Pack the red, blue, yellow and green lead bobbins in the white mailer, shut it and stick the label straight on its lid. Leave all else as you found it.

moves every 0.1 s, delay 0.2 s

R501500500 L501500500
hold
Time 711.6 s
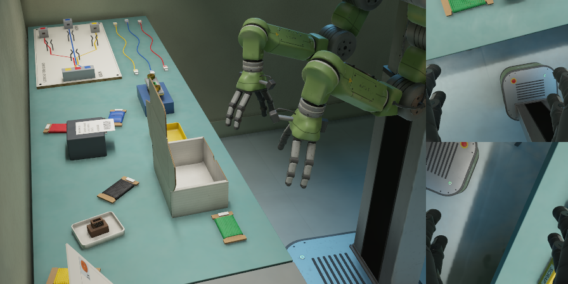C531 R527698611498598482422487438126t518426647i518574647m482574647r482426647e595655655 L546685531480598503499497600126t518574647i518426647m482426647r482574647e620656562

hold
hold
L501499501
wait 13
R499498502501500501500 L499498499t500499500i500501500m500501500r500499500
R489495507505498508500t500506500i500494500m500494500r500506500 L493489494500501503500t500494500i500506500m500506500r500494500
R478491512509496515500t500512500i500489500m500489500r500511500 L485480488500503506500t500488500i500512500m500512500r500488500
R469487518514494520500t500511500i500489500m500489500r500511500 L475478480500504508500t500489500i500511500m500511500r500489500
R463484523519493523500t500509499i500490499m500490499r500510499 L466480473501504510500t500491500i500511500m500511500r500489500
R461480525521493523500t500506500i500489500m500489500r500511500 L462483470501504511500t500494500i500511500m500511500r500489500
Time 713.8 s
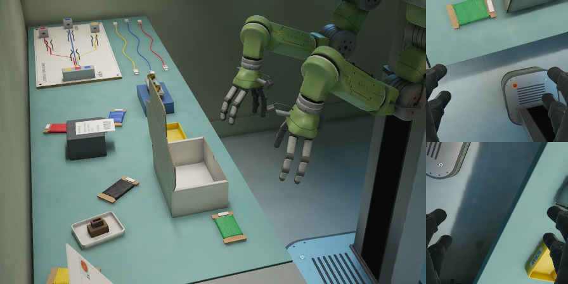C531 R519695615484598491427482434113t518435647i518565647m482565647r482435647e595655655 L541680527474597504502497600113t518565647i518435647m482435647r482565647e617655560

R461477526522492523500t500505500i500489500m500489500r500511500 L461485469500505511500t500495500i500511500m500511500r500489500
R463473526524491522500t500505500i500495500m500495500r500505500e501500501 L461485469500505511500t500495500i500509500m500509500r500491500e470501474
R465470525525491521500t500507500i500496500m500496500r500504500 L461485469500505511500t500493500i500504500m500504500r500496500
R468467524525492520500t500508500i500496500m500496500r500504500 L462485470500505512500t500492500i500503500m500503500r500497500
R470464523526491520500t500501500i500492500m500492500r500508500 L462485470500504512500t500495500i500513499m500513499r500487499
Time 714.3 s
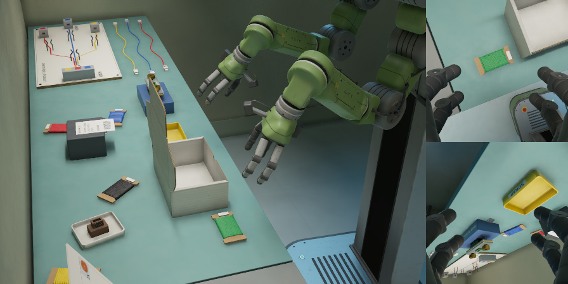C531 R497683630445581522446487417090t518446647i518552647m482552647r482448647e594655655 L519671510457590509512496599088t518554647i518450647m482450647r482550647e600654547

R473462521527491519500t500512500i500475498m500475498r500525498 L463486471500504511500t500502500i500501500m500501500r500499500
R475461519527491517500t500501500i500499500m500499500r500501500 L466487474499504510500t500499500i500498500m500498500r500502500
R477459517528491516500t500501500i500506500m500506500r500494500 L473490479499503509500
R480458515529491516500 L480492484500502508500
R484458512529491514500t500499500 L490495492500501505500
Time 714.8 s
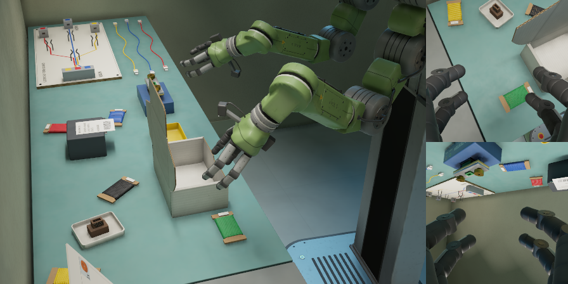C531 R481662641419542541462515409068t518455647i518539647m482539647r482461647e595656655 L499664495442580514521499598079t518549647i518454647m482454647r482546647e586650533

R486457509529490513500
R487458506529490513500r500499500 L501499501499500501500
R489459503529491512500i500501500m500501500
R490460499530491511500
R491461496531491511500
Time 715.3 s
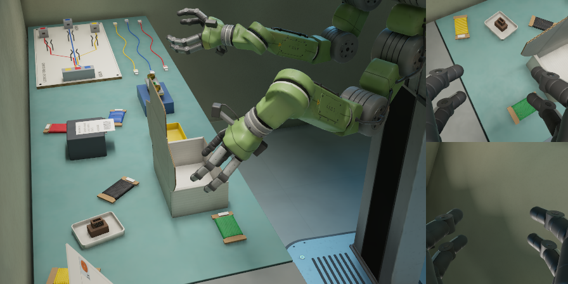C531 R471638645407499536469553421078t518453647i518547647m482547647r482453647e597657657 L495662491438577515523500597079t518548647i518453647m482453647r482547647e584648530

R493464493530491510500
R494467491530490509500
R495470490530490509500
R496473488530490508500
R496477486531490507500
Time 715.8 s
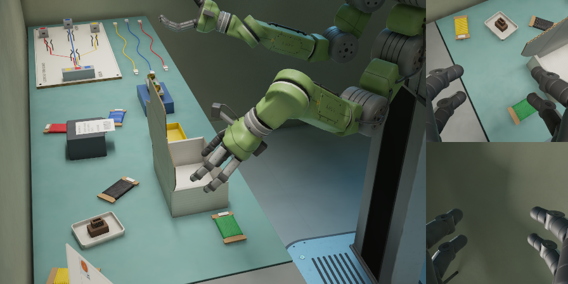C531 R467618641406468509468584456078t518453647i518547647m482547647r482453647e598657656 L495662491437577515523500597079t518548647i518453647m482453647r482547647e584649530

R496482485531490507500 L501499501
R496487485531490506500
R495492485530490505500
R495500487530490504500e479500500 Le500499500
R494505489531490503500
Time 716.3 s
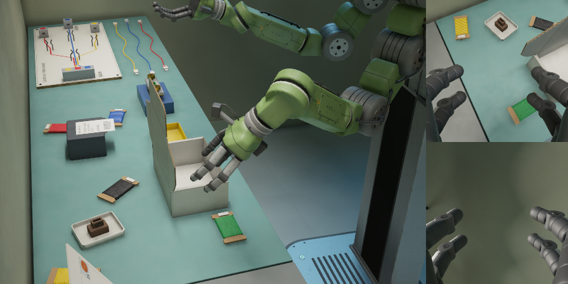C531 R464608631412463471460592501078t518453647i518547647m482547647r482453647e594654655 L495662491437577514523500597079t518548647i518453647m482453647r482547647e584649530

R493510492531490502500
R493514494532490501500
R493518498532490500500
R493522502532491498500
R494526507531491498500
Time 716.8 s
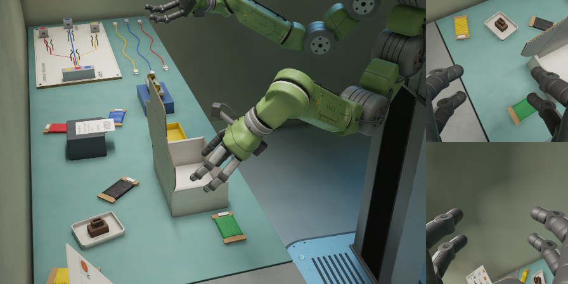C531 R460613625421485440452576544078t518453647i518547647m482547647r482453647e582653656 L495662492437577514523500597079t518548647i518453647m482453647r482547647e584648530

R495528512531491497500
R496529517532492496500
R498530521532493495500
R500531526532493494500
R502530531532494493500
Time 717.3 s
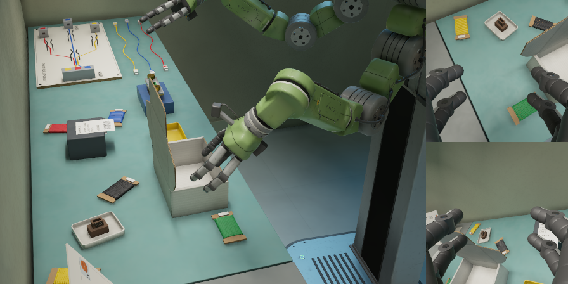C531 R457630631432528432446543572078t518453647i518547647m482547647r482453647e568648660 L495662492437577514523500597079t518548647i518453647m482453647r482547647e584648530

R505527534530495492500
R507525535528496492500
R509520530524497493500
R510515523518498494500
R507507512510499496500
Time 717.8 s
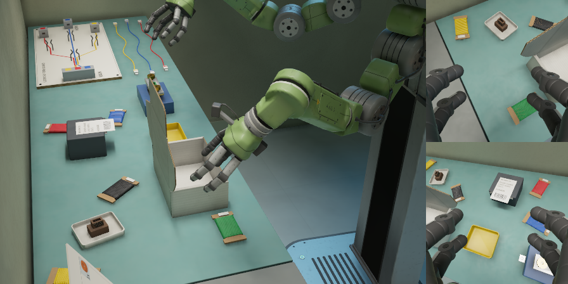C531 R459646649445569453441507580078t518453647i518547647m482547647r482453647e560641663 L495662492437577514523500597079t518548647i518453647m482453647r482547647e584648530

R503502504
hold
hold
hold
hold
L502499501
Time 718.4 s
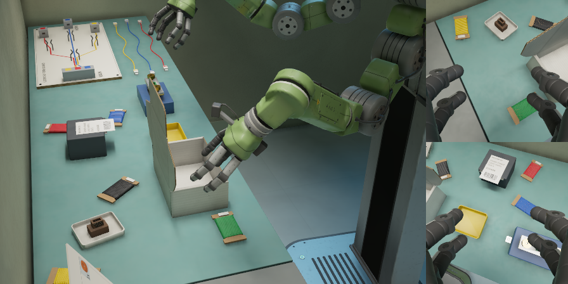C531 R461650653449577461440500580078t518453647i518547647m482547647r482453647e559640663 L495662492437577514523500597079t518548647i518453647m482453647r482547647e584648530

R502499500
hold
L501498501
hold
R501499501
B503500501
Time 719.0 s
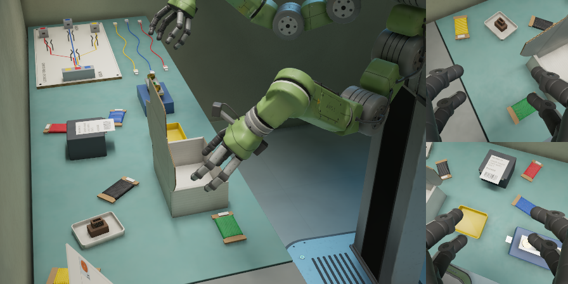C531 R461650653449577461440500580078t518453647i518547647m482547647r482453647e559640663 L495662492437577514523500597079t518548647i518453647m482453647r482547647e584648530

B510499503
L500500500 B521498506
B532498509
B540497511
B545496512
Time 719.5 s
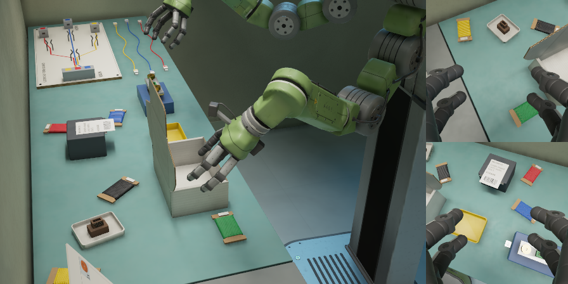C531 R456649651449576461439500579078t518453647i518547647m482547647r482453647e554640662 L492661490437576514521500598079t518548647i518453647m482453647r482547647e581648529

B548496513
B548497513
B545497512
B539497511
B531498509
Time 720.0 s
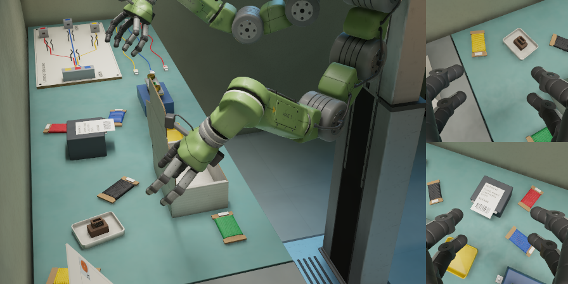C531 R427650639451577458435500576078t518453647i518547647m482547647r482453647e527640655 L470662480437577511517500599079t518548647i518453647m482453647r482547647e560648524

B521499506
B510499503
hold
hold
hold
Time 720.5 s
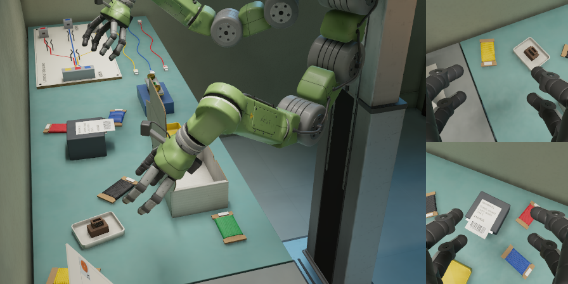C531 R414650632452577457433500575078t518453647i518547647m482547647r482453647e512640650 L462663474437577509514500599079t518548647i518453647m482453647r482547647e549649520

hold
hold
hold
hold
hold
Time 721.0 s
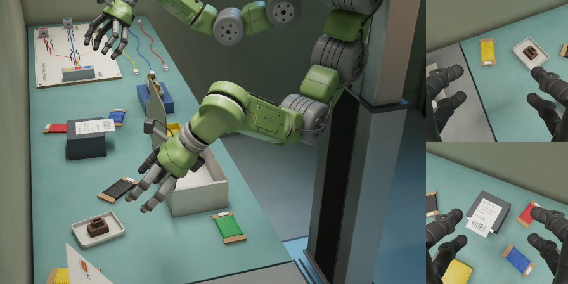C531 R415650633452577457433500575078t518453647i518547647m482547647r482453647e512640650 L462662474436577509514500599079t518548647i518453647m482453647r482547647e548648520

hold
hold
R501502500 L501501500
R500507500e498507500 L500507500e499507499
R500513500e498514500 L500513500e499514499
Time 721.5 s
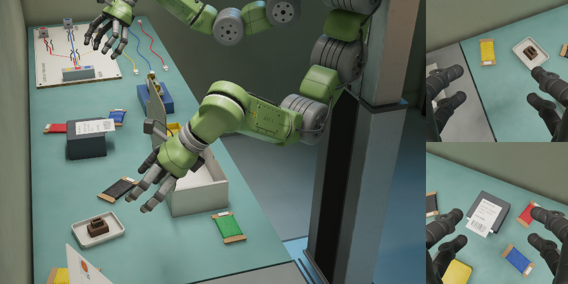C531 R416649633452576457434500575078t518453647i518547647m482547647r482453647e512640650 L463662475436577509514500599079t518548647i518453647m482453647r482547647e548648520

R500518500e499519500 L500519501e499519500
R501522501e500521500 L501522501e500521501
R502526501e501523500 L502526501e501523501
R502523501e500522500 L502523500e500522500
R501522500e499522500 L501521500e499521500
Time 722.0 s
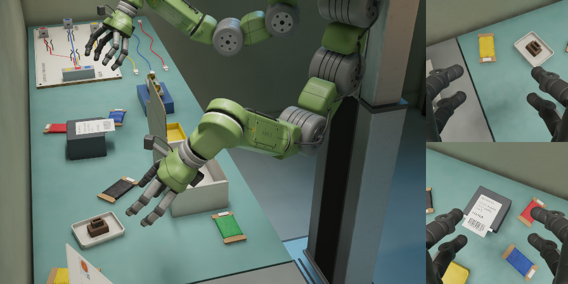C531 R415659633452577457433500575078t518453647i518547647m482547647r482453647e512648650 L462672475436577509515500599079t518548647i518453647m482453647r482547647e549656520

R501521500e499521500 L500520500e499521500
R501520500e499521500 L500521501e499521500
R501520500e499521500 L501520501e499521500
R501520501e499521500 L501519501e499521499
R501521501e499521500 L501520500e499521499
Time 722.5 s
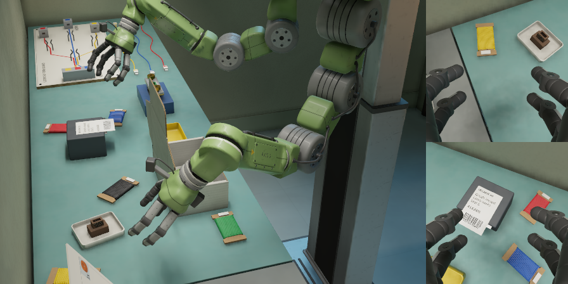C531 R415672633452577457433500575078t518453647i518547647m482547647r482453647e512660650 L462684475437577509514500599079t518548647i518453647m482453647r482547647e549668521

R501520501e499521500 L501520500e499521499
R501520500e499521500 L501521500e499521500
R501520500e499521500 L501520501e499521500
R501520500e499521500 L501520501e499521500
R501518501e498520500 L501517501e499520499
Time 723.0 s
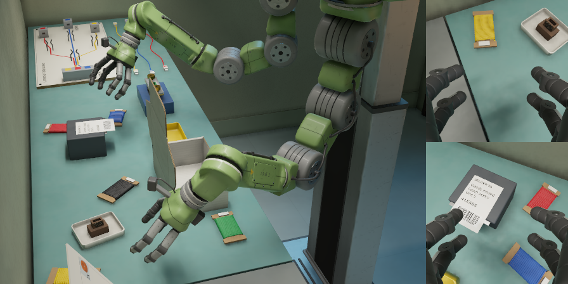C531 R415683633452577457433500575078t518453647i518547647m482547647r482453647e512672650 L462696474437577509514500599079t518548647i518453647m482453647r482547647e549680521

R501512501e497517500 L501512500e498517498
R501506500 L501506500e498510498
hold
hold
hold
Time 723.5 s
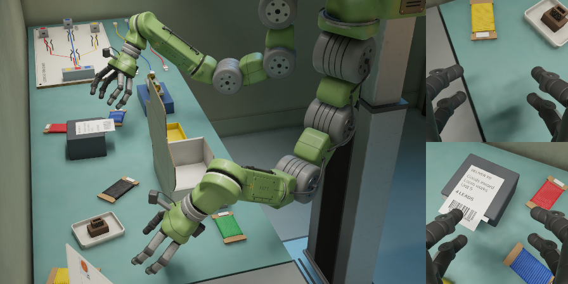C531 R415690632452576457433500575078t518453647i518547647m482547647r482453647e512681650 L462703475436577509514500599079t518548647i518453647m482453647r482547647e548689520

R501500501
hold
R495495502500503500500 L494494501
R486488503501508499500 L483484500500499500500
R474489506501513498500 L469483500500498500500
R463498509501516497500 L455488500500497500500
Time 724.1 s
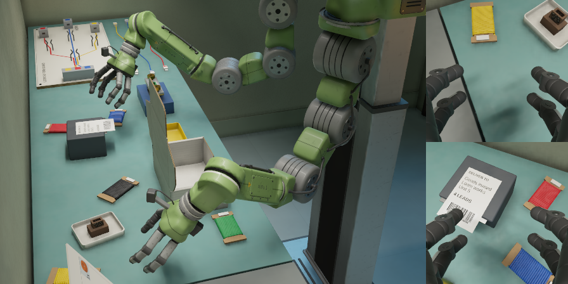C531 R414689633451577459436500577078t518453647i518547647m482547647r482453647e511681650 L460701475436577509514500599079t518548647i518453647m482453647r482547647e548689520

R455506511501518497500 L447494501500496500500
R452510514502519497500 L445496501500496501500
R454511512502519497500 L447498501499497501500
R458511509502519498500 L448500500499497501500
R462512505502519498500 L456510500499496501500
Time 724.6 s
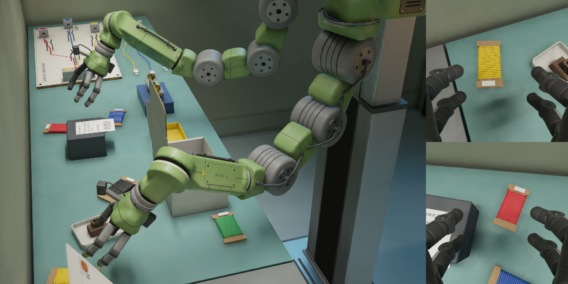C531 R391691639446581477463502593078t518453647i518547647m482547647r482453647e496673649 L434697474436577506509499600079t518548647i518453647m482453647r482547647e532679515

R464515501501519498500 L469524501
R471522498501516498500 L483530501
R480530497502513499500 L493528500500499501500
R489532498501509500500 L499519500
R496528499500506500500
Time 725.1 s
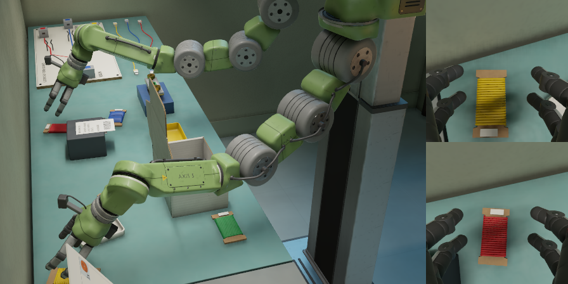C531 R371700641447585496494501600078t518453647i518547647m482547647r482453647e482663645 L416707474436577503505500600079t518548647i518453647m482453647r482547647e520671514

R500519500
hold
hold
hold
R501501500 L501501500
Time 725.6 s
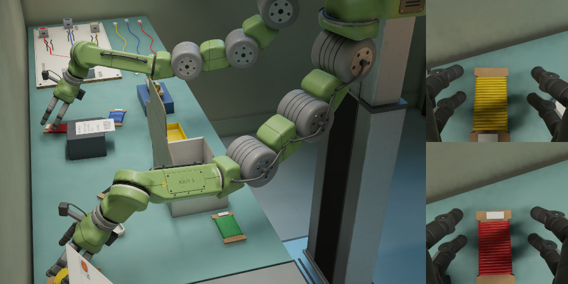C531 R369711640447585500501500600078t518453647i518547647m482547647r482453647e479664643 L416710474436576503505500600079t518548647i518453647m482453647r482547647e521672514

R502506499t500506496i500494496m500494496r500506496 L501507496500499500500
R504512499500499500500t500510491i500488489m500488489r500512489 L501513493500498500500
R505515498t500512487i500487486m500487486r500513485 L501514495
R504514499500499500500t500512488i500488488m500488488r500511488 L500512499
R501511499t500509493i500490494m500490494r500510494 L500506501
R498508500t500505497i500491498m500491498r500509498
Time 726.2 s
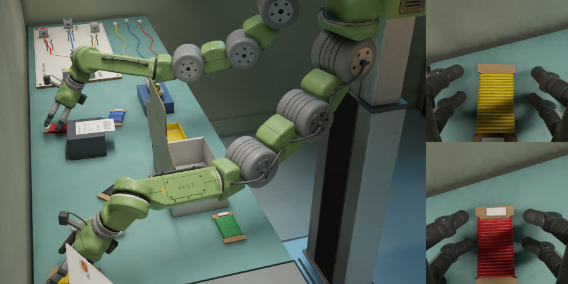C531 R370716640447585500501500600056t518463638i518535637m482535637r482465637e481666643 L416715472436577502503500600079t518548647i518453647m482453647r482547647e520672514

R498507500t500503499m500502500r500498501
R499508500501500500500t500504499
Rt500499502m500501500r500501500
R500507501t500495503i500496498m500497499r500505500
Rt500496503i500495498m500494499r500506500
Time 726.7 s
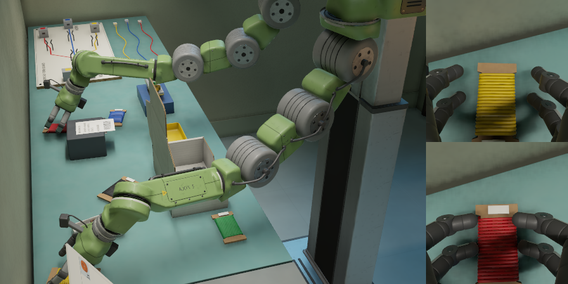C531 R369718639447585500500500600034t518473631i518523631m482532632r482470629e480666643 L416716472435576502503500600079t518548647i518453647m482452647r482547647e520672514

Rt500498501i500496498
hold
hold
R501504501
R501501501
R501496501
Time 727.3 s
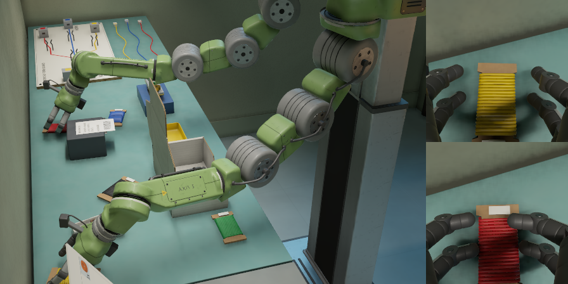C531 R369718639447585500500500600033t518470634i518519629m482533632r482471629e479665643 L415716472435576502503500600079t518548647i518453647m482452647r482548647e520672514

R501490502
R500482505t500501500i500499500r500506499
R500477508m500493498r500507498
R500483506
Lm500501500
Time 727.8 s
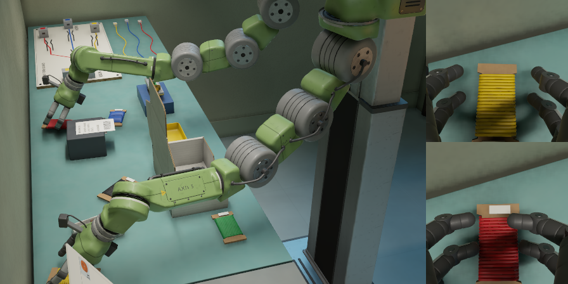C531 R369713641447585500500500600032t518470634i518518629m482532632r482471631e479665643 L415716472436576502503500600079t518548647i518453647m482452646r482548647e520672514

hold
R501499500
hold
Lr500499500
hold
hold
hold
Lm500501501
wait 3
R508485501500497499500 L501503501t500497500i500504499m500504500r500496499
R517471502501495497500e505499503 Lt500492493i500509492m500509493r500490492
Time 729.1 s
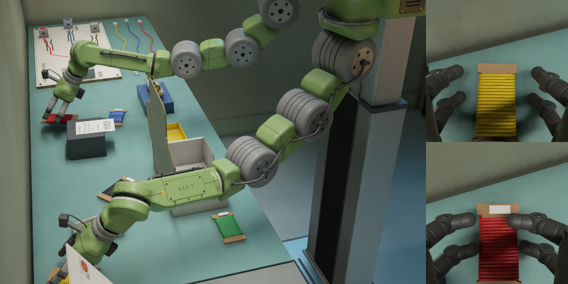C531 R369711642447585500500500600031t518471634i518518629m482532632r482471631e479663644 L415716472435576502503500600079t518547647i518453647m482452647r482547647e520672514

R529466503501493495500e509502503 L500504501t500489489i500512487m500512489r500487487
R540466502502491493500 L500504501t500489487i500512486m500513485r500488486
R547469501502490493500 L499503501t500489490i500511491m500511490r500490491
R550473499502490493500 L498502501i500511496m500498501r500502500
R552478497502490493500 L498502501i500504499r500503503
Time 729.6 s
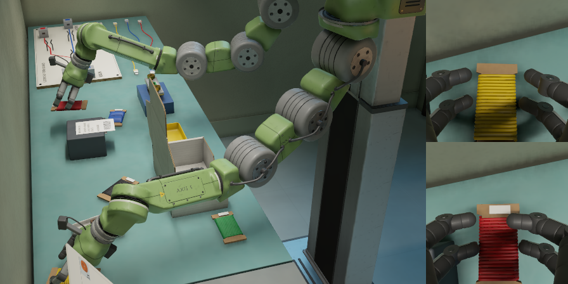C531 R380698643453588497490498599031t518471634i518518629m482532632r482471631e484665645 L415718472436577502503500600053t518536636i518466635m482465636r482533635e520672514

R553482493502491493500 L499503500t500498500i500504500
R554487489502492494500 L500503500t500497500
R554491486501493496500 Lt500506503i500502499m500502500r500498499
R553495482501493497500 Lt500504502i500504498m500506499r500493498
R552497479501494498500 Lt500502501i500506497m500508498r500491497
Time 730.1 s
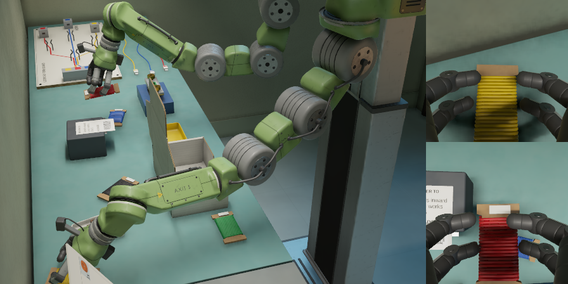C531 R408687640462592493473496596031t518471634i518518629m482532632r482471631e499667645 L414718472436577502503500600035t518527631i518476631m482465636r482536635e519670513

R552499476500495499500e539509494 L501503502i500505498r500492498
R551501474500495500500e540510495 L501502502t500497498i500504499m500508497r500492497
R549503471500495500500e539510496 L501500502
R547503468499496501500e537510497 L501497502e499499500
R545503466498497501500e536508499 L501492502
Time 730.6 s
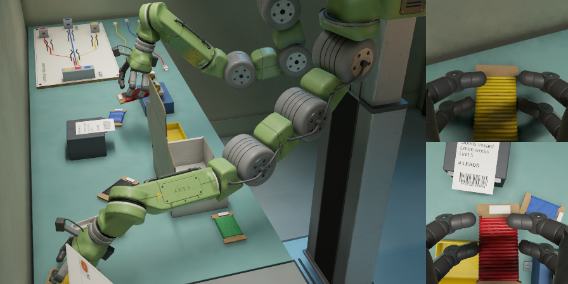C531 R436685628463592491463494593031t518471634i518518629m482532632r482471631e521672642 L413719472436577502503500600032t518530633i518482628m482466634r482533633e518671513

R543503463498497502500e532506501 L501486500
R540502460498497502500e526507501 L504479497
R537501457498498502500e518506502 L507477495
R533500454497499503500e511505500 L505484497e500496498
R529500451497499503500e506504498 L502494499e500497499
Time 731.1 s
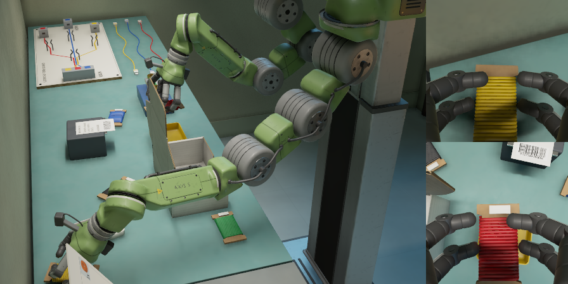C531 R459687609459590487458494591031t518471634i518518629m482532632r482471631e540678642 L414714472436577502503500600029t518528631i518483628m482466634r482533633e519671513

R525499450496499503500e501499497 Le499499499
R523499449496499503500e496502489 Le499499499
R520499448496499503500e492504483 Le499498500
R517500448495499503500e492503479 Le499497500
R512504452495499503500
